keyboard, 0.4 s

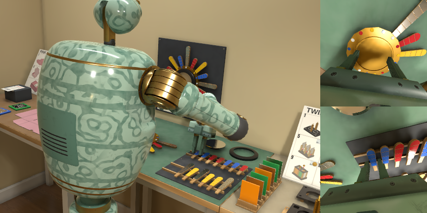R 189 638 1345, -15 97 -21, 81 0 -59, 24. L -50 639 1508, 0 100 0, 4 0 -100, 81. Base. Camera 667, 1 31 95, 100 -5 0

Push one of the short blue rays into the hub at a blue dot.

R> d5 f4 w6 L> z7
